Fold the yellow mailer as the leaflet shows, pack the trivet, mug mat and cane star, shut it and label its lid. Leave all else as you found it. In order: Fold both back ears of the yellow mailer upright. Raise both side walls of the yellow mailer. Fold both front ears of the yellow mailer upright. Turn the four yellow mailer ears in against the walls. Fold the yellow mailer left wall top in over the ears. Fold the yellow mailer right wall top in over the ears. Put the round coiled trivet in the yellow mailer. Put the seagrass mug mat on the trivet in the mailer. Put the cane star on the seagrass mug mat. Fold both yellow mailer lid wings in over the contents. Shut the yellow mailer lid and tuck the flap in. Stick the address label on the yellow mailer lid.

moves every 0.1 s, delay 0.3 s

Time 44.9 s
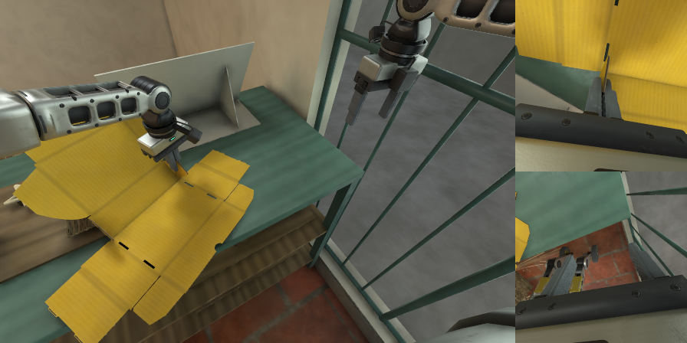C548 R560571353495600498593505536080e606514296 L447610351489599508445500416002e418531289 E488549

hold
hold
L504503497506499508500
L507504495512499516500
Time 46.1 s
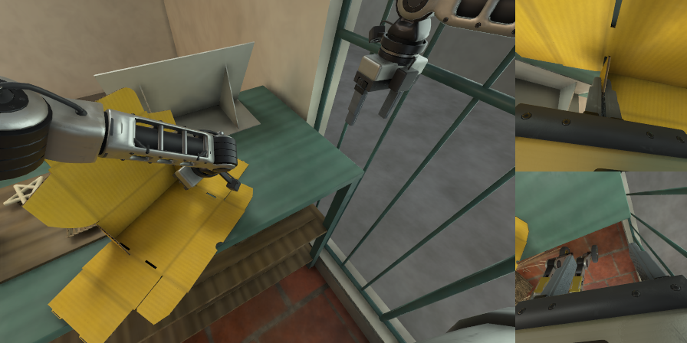C548 R560571353495600498593505536080e606514296 L452613347440570539444499417002e436532293 E488549

L488495506481499469500
L488496507481499468500
L488497508481499469500
L489499508482499471540
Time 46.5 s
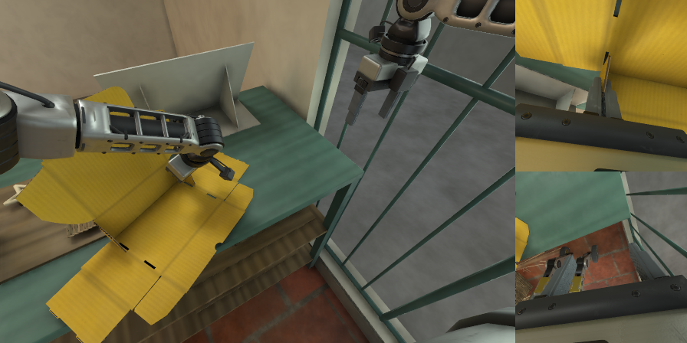C548 R560571353495600498593505536080e606514296 L449611349464590523445499417002e423530290 E488549

L493500506489500482540
L497501502496500493540
L501499500500500499512
hold
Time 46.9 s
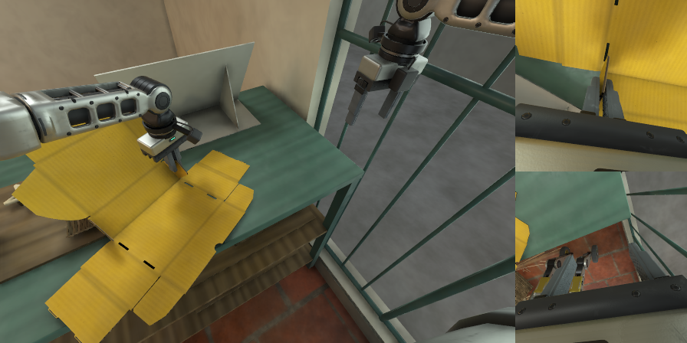C548 R561571353495600498593505536080e606514296 L445610352501600499445500416038e418535288 E488549

hold
R500501500 L500496500
R500506499 L502472498
R500512499 L504450494500497500530e486470496
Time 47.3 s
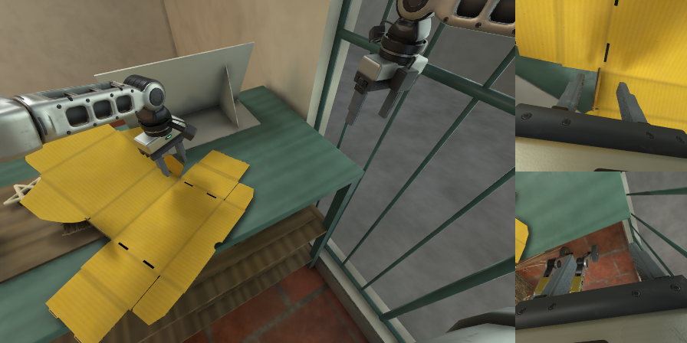C548 R561571353495600498593505536080e606514296 L445610352502600499445500416050e418535288 E488549

R501515499 L506458490500485500500
R501515499 L508482487499471499500
R500515499 L510497486498464499500
R500515499 L511501484498463499500e492496496
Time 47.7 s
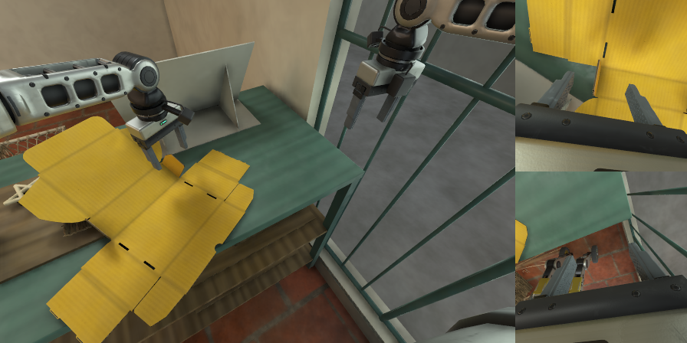C548 R561575352495600498593505536080e606515296 L446595350501600500453501412080e413526287 E488549

R501515498 L512503481499462499500e492496496
R501515498 L513505481499462499500e494496497
R500515499 L513506481499462499500
R500515499 L513505481499462499500
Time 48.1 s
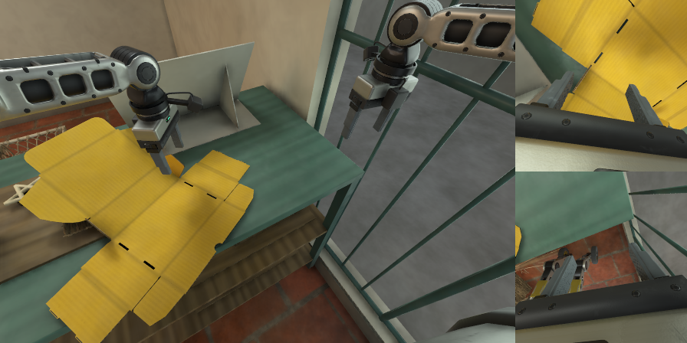C548 R561582352495600498593505536080e607517296 L451595343503600499505499400080e410525285 E488549

R500515499 L513505481499462499500
R501515499 L513505481498462499500
R501515499 L513506481498462499500e497497498
R500515499 L513506481499462500500e499494499
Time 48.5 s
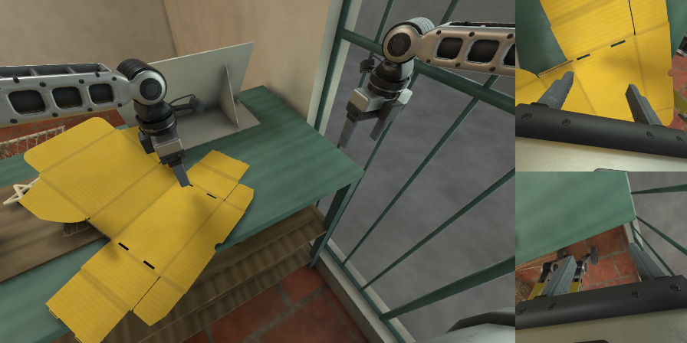C548 R561588351495600498593505536080e607520296 L457597335504600500557498418080e407524283 E488549

R500515499 L513505481499462500500
R501515499 L513505481499462499500
R500514499 L513504482499462499500
R500515499 L513505481499462499500
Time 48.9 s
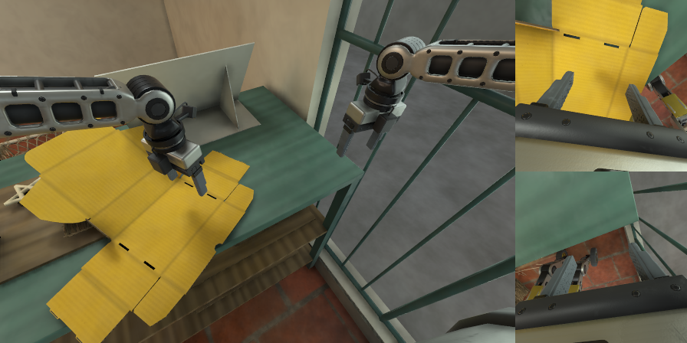C548 R561594351495600498593505535080e607522296 L462599326504600501592496461080e407522283 E488549

R500515499 L513505481499462499500e502498501
R500514499e498502502 L512504483499465499500
R500508499 L508502489499478499500
hold
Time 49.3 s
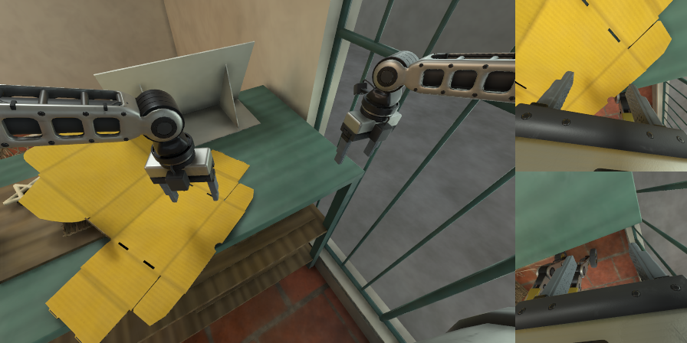C548 R561600350495600498593505536080e606524297 L468601318505600502599495516080e407522283 E488549

hold
L500500501500500500500
hold
L500500500 B500500501
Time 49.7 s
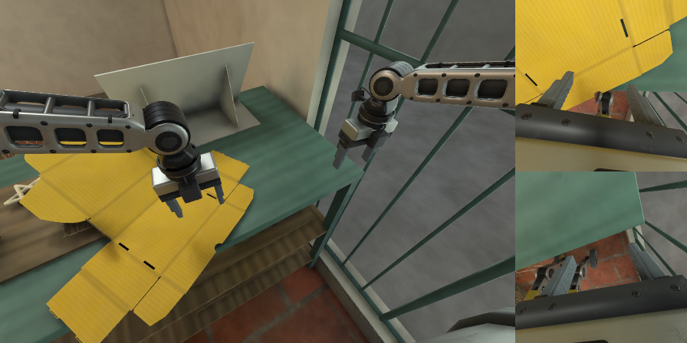C548 R561603350495600498593505536080e606524297 L470602316505600502594495535080e407523283 E488549

B500500507
B500500518
R500500500 B500500532
R499500501 L499500500 B500500545
B500500555
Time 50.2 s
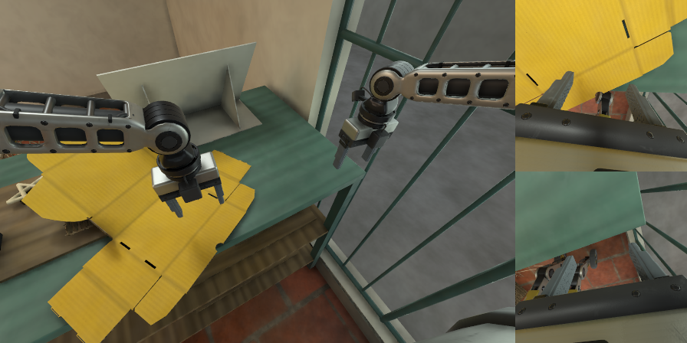C548 R561603350495600498593505536080e606524297 L470602316505600502593495535080e407523283 E488549

L499500500 B500500564
R499500500 L499500500500499500500 B500500571
B500500575
B500500576
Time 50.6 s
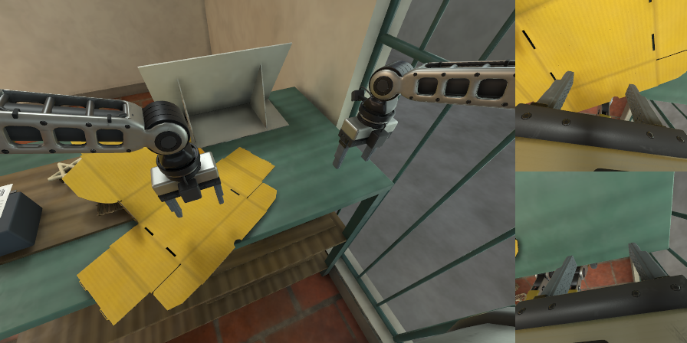C548 R561603350495600498593505536080e606524297 L470602316505600502593495535080e407523283 E488549

B500500576
B500500573
B500500567
B500500559
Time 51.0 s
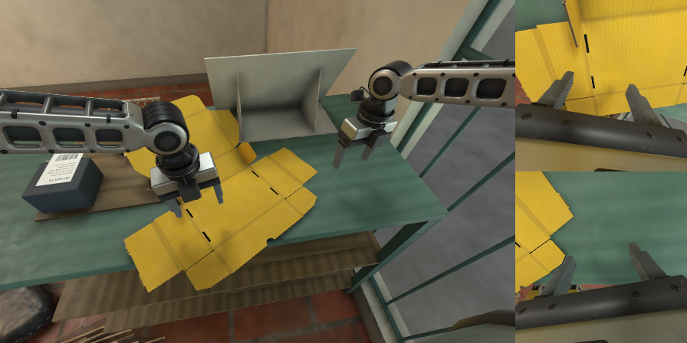C548 R561603350495600498593505536080e606525298 L470602316505600502593495536080e407523283 E488549

B500500549
B500500538
R501500499 L501500500 B500500525
B500500512
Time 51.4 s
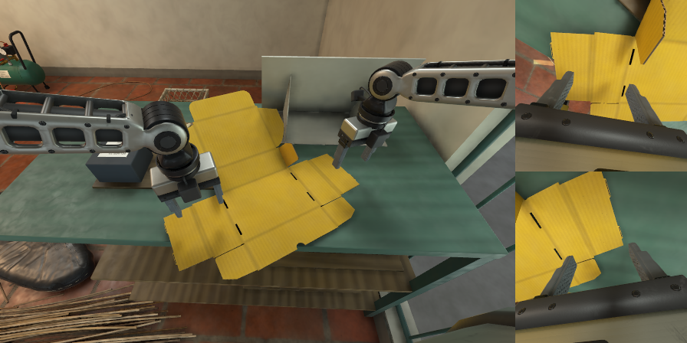C548 R561603350495600498593505536080e606524298 L470602316505600502593495536080e407523283 E488549

R502500500 L501500500500501500500
L501500500
hold
hold
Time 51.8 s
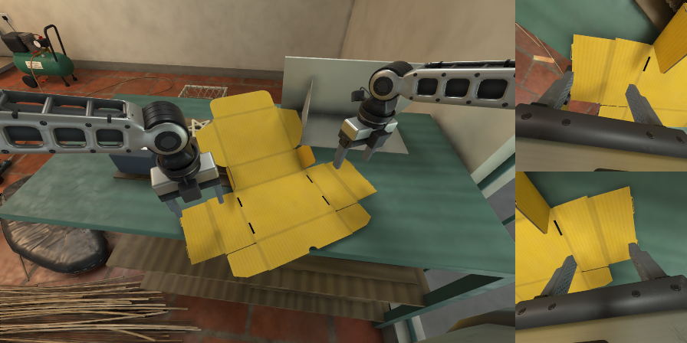C548 R561603350495600498593505536080e606524297 L470602316505600502593495535080e407523283 E488549

R505511502 L496511497
R510522504500499500500 L492522494500499500500
R512527505 L491528492
R511526505500499500500 L491527492500499500500
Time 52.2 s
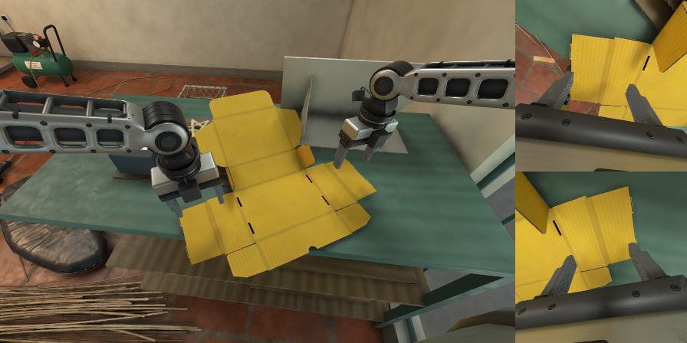C548 R562604351495600498593505535080e606525298 L469604315505600502593495535080e407524283 E488549

R511526504500499500500 L491527493500499500500
R510526504 L491526494500499500500
R506522503500499500500 L495522496e500510499
R502516501 L498516498e503507501
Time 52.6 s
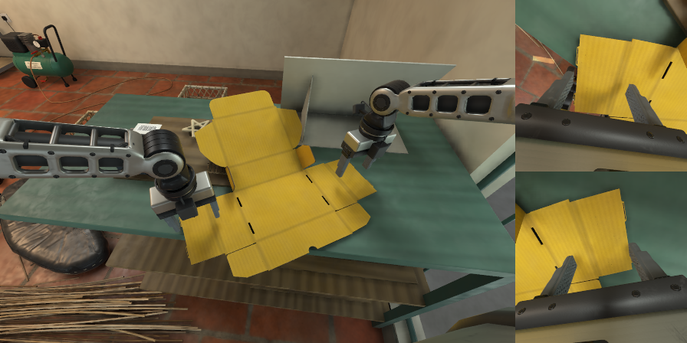C548 R567616353495600498593505537080e604530299 L466616312505600502593495537080e405530281 E488549

R497509499501500499500 L503509501e507504504
R494505497 L507504502500500501500
R491504496 L509503504
R489503495 L511502504
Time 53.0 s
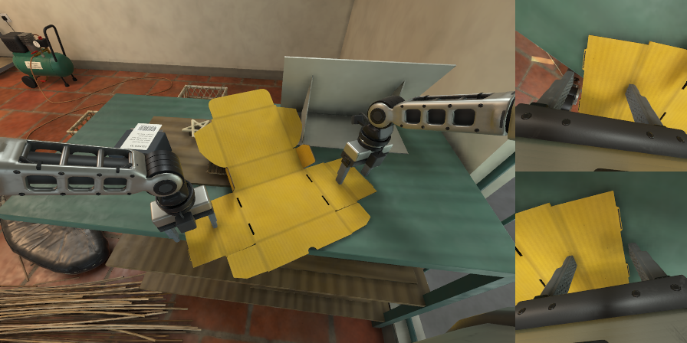C548 R568623354496600499593504538080e603533300 L464623311505600502593495537080e405533282 E488549

R491501496500500498500 L509499503499500501500
R491497496501500496500 L507496502498500504500
R493493497503499494500e496491505 L504493502497500507500
R492489497503499493500 L505489502497500508500
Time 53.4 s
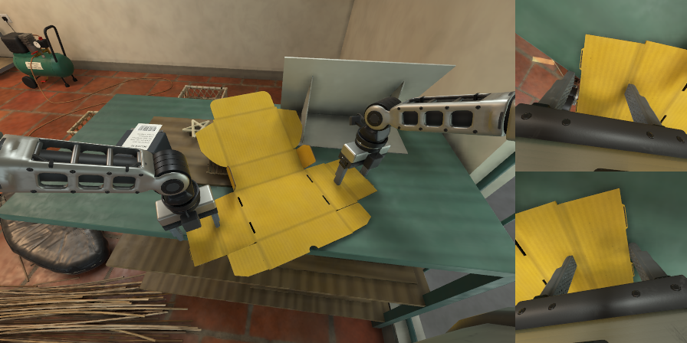C548 R567622353498600499593502537081e602533300 L467622312503600502593496537080e408533283 E488549

R493486498503500492500 L505486502497500508500
R493484497502500494500 L507484503497500506500
R492484496501500497500 L508484504
R494486498500500500500 L506486502
